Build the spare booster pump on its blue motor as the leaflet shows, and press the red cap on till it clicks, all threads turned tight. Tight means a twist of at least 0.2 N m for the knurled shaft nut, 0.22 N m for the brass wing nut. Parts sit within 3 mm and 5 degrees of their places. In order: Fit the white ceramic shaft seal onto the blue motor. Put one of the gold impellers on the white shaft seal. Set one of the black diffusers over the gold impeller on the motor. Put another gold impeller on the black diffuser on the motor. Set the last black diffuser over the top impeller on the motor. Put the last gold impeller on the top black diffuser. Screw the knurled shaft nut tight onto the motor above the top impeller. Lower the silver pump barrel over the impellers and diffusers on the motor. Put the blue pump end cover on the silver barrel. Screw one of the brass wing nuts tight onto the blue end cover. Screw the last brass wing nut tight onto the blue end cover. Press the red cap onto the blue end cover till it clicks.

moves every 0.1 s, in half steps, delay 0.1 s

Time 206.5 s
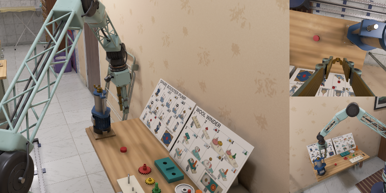C524 R471682624517598510453499588038e435526525

R493436514520476463500
R485444508517480468500
R476452500514484476500
R473456496513486477500
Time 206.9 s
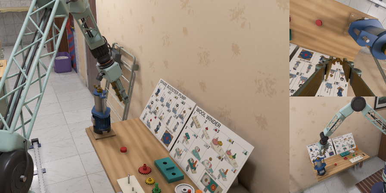C524 R469669625535590527440499580038e425514517

R473456496514486480500
R468456493513486482500
R459456489514486485500
R454456485514488485500
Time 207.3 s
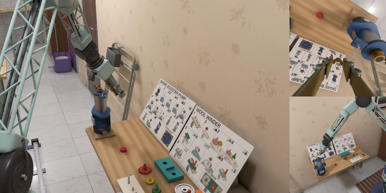C524 R462660624543581541432500573038e417506509

R450458483514488485500
R446458483514488485500
R441460479514488485500
R440466478516488485500
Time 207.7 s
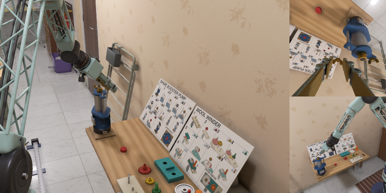C524 R450651620547570553425500566038e408499502

R440484478516488485500
R446506483515488487500
R465526490
R486532498504498497500
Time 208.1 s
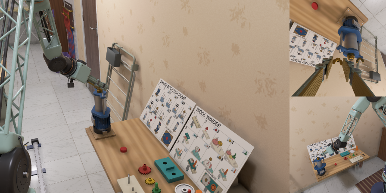C524 R439651616548560564420500560038e401498501

R497520501
R500506500500498500500
hold
hold
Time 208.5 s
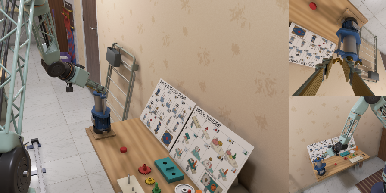C524 R439653616548560564420500560038e401500503

R500504500
R503506499
R503510499
R503512499
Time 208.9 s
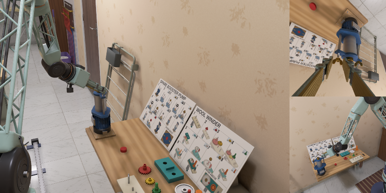C524 R439654616548560564420500560038e401501504

R502512501
R502510501
R500510500
R500510500
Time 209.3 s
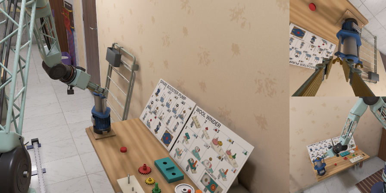C524 R439657616548560564420500560038e401502506

R500512500
R500510500
R500510500
R500500500
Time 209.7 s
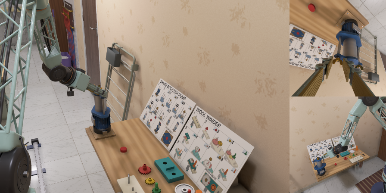C524 R439658616548559565420500560038e401503507

hold
hold
hold
hold
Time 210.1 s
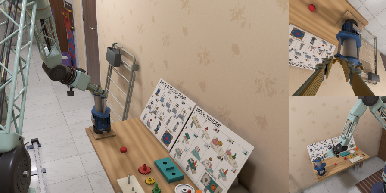C524 R439658616548559565419500559038e401503507

hold
R502500501500502500518
hold
hold
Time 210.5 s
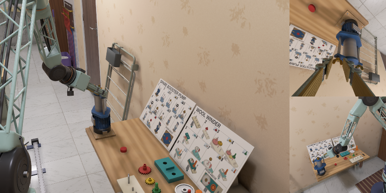C524 R439658616548560564420500560050e401503507

hold
hold
hold
R500480500496496500500
R500462500490494497500
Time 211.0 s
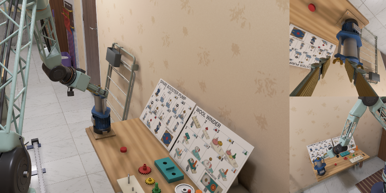C524 R439658616548560564420500560056e401502506

R503458499482490496500
R501468503476484495489
R503482504474482494500
R503490504476480495500
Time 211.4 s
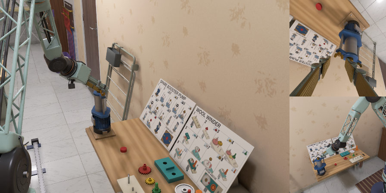C524 R440650616545567560415511551049e403496499

R500500504476482495500
R503498504478482496500
R499500502478482496500
R504502502479482497500
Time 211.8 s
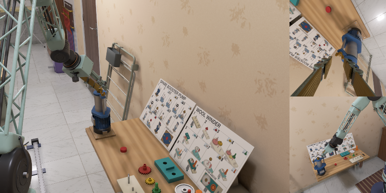C524 R440650617540575553410523536045e406495497

R503502504481480498500
R501502503481480498500
R501502503481482498500
R501504503481482498500
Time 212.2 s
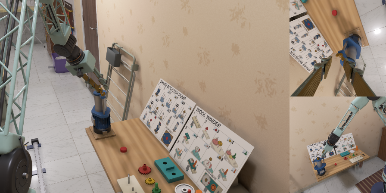C524 R440650618535581547406529520045e408495498

R504504502481480498500
R502504501482480500500
R501502503482480500500
R502504501480478499500
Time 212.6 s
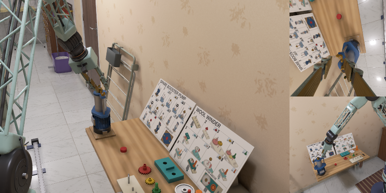C524 R440651618530587540405532503045e411497499

R501504503480476499500
R503504504480474499500
R503502504479474501500
R503504504479472503500
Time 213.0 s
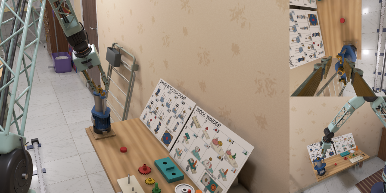C524 R441652619524592532407531481045e413499502

R501506503478468505500
R503506504476464504500
R503506504475462506500
R502508505473458509500
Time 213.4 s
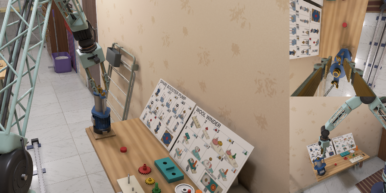C524 R441653619514597518416522450045e418504507

R502510505474456512500
R504512506477458511500
R505514504480462510500
R503520504485472508500
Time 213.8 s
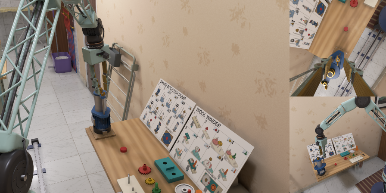C524 R441654620505600506432507427045e423512515

R502522501492482507500
R501516498496492505500
R503506499499498502466
hold
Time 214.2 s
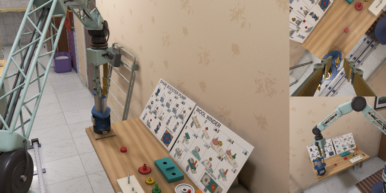C524 R442658620500600499441499419045e425516519

hold
hold
hold
hold
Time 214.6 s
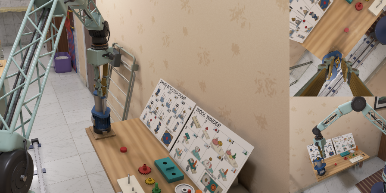C524 R442658621500600500441500419017e425516519

hold
hold
R498500499500534500492
R498500499500566500500
R498500499500580500500
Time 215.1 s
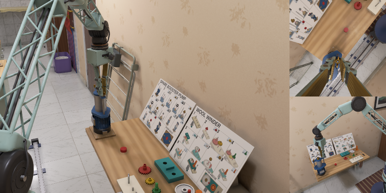C524 R442658621500600500424500435017e425516519

R499500497500582500500
R499500497500584500500
R499500497500584500500
R498500499498584499500
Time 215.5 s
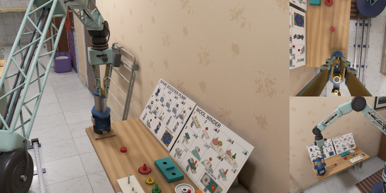C524 R442658621500600501401500484017e425516518

R498500499498584499500
R498500499500584500500
R499500497502584501500
R496500498499584502500
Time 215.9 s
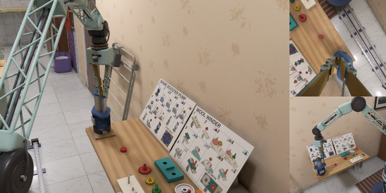C524 R442658621501600500411501545017e425516519

R496500498499584502500
R496500498499584502500
R496500498502584501500
R496500498500584500500
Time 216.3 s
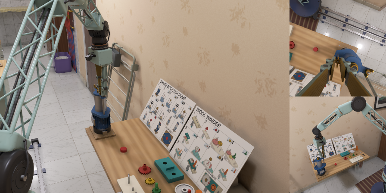C524 R442658621501600500454500589017e425516519

R496500498500582500500
R496500500499582502500
R496500500501584503500
R496500500501584503500
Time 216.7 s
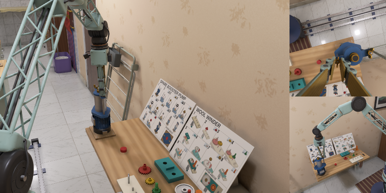C524 R442658620501600499514500599017e425516519

R496500500502584501500
R497500501500584500500
R497500501500584500500
R497500501502584501500
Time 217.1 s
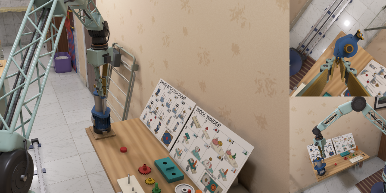C524 R442658620501600499570500572017e425516519

R497500501502584501500
R497500501502584501500
R497500501500580500528
R497500501500552500500
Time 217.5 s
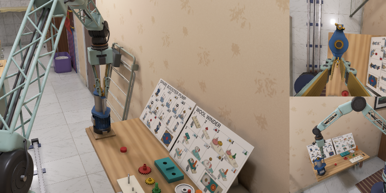C524 R442658620501600500599499517017e425516519

R497500501502520501500
hold
R500500500500500500500
hold
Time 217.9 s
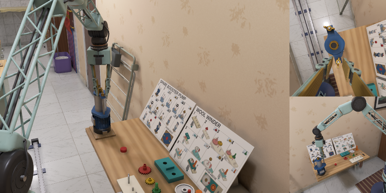C524 R442658620500600500600500501045e425516519

R500500500500496500500
R500498500500468500500
R500500500499436502500
R500502500499420502500
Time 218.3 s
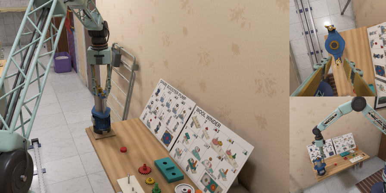C524 R442658620500600500598500517045e425516519

R502500501500418500500
R500498500500418500500
R500500500500418500500
R500502500500418500500
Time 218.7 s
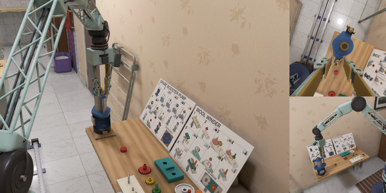C524 R442658620500600500564500577045e425516519

R500500500500418500500
R500500500500418500500
R500500500500418500500
R500500500500418500500
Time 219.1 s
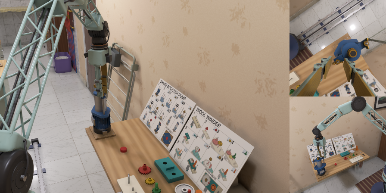C524 R442658620500600500508500600045e425516519

R500500500500418500500
R500500500500418500500
R500500500500418500500
R500500500500418500500
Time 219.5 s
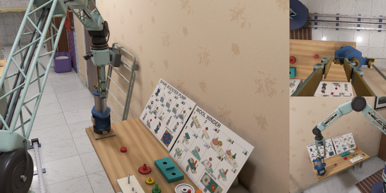C524 R442658620500600500448500586045e425516519

R500500500500420500500
R500500500500420500500
R500500500498418499500
R500500500498418499500
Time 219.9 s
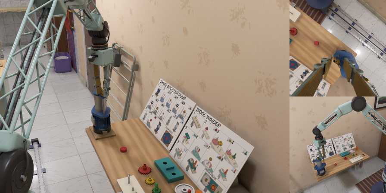C524 R442658620500600500412500547045e425516519

R500500500500418500500
R500500500500418500500
R500500500500418500500
R500500500500418500500
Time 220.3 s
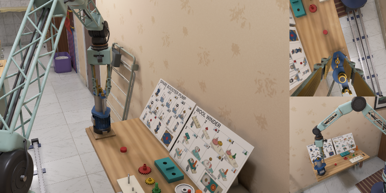C524 R442658621500600500402500479045e425516519

R501500498500418500500
R500500500500418500500
R499500502500420500500
R500500500500420500500
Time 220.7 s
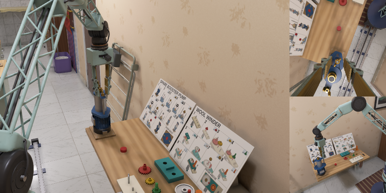C524 R442658621500600500432500426045e425516519

R500500500500418500500
R500500500500418500500
R500500500500418500500
R500500500500418500500
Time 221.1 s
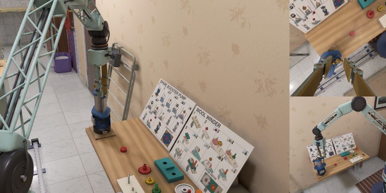C524 R442658620500600500480500402045e425516519

R500500500500418500500
R500500500500418500500
R500500500500418500500
R500500500500418500500
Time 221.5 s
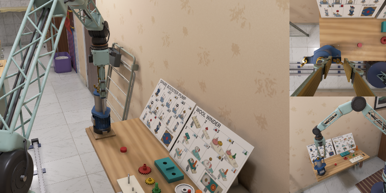C524 R442658620500600500541500409045e425516519

R500500500500418500500
R500500500500418500500
R500500500500426500500
R500500500500456500500
